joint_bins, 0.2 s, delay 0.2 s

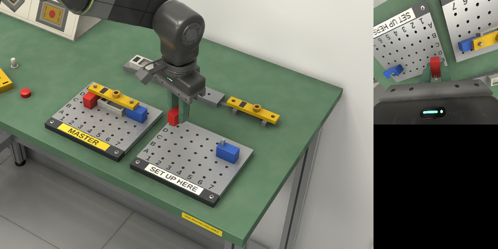R joints -7 46 75 1 59 -4, 624 4 963, 0 1 -100, -18 98 1, 21. Torso joints 500. Base. Camera 96 -817 1836, 41 61 -68, 84 -54 2

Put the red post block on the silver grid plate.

131 129 131 129 125 114 25 128 128 128 128
